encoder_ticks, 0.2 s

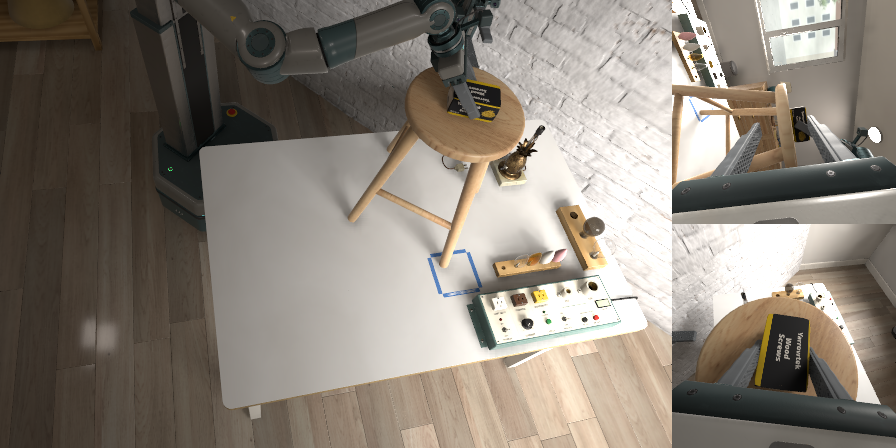R joints 81 13 -61 67 -125 75 22, 884 -30 1215, 56 26 -78, 42 -91 0, 72. L joints 41 32 -26 78 -67 41 -155, 821 179 1175, 59 -80 0, 0 0 100, 80. Torso joints 853. Camera 962 -929 2016, -17 46 -87, 83 54 13
2964,2200,1359,2805,628,2896,2294,72,2520,2411,1749,2937,1285,2510,280,80,853

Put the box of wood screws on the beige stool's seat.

2963,2202,1359,2810,626,2896,2297,62,2520,2411,1749,2937,1285,2511,280,80,854
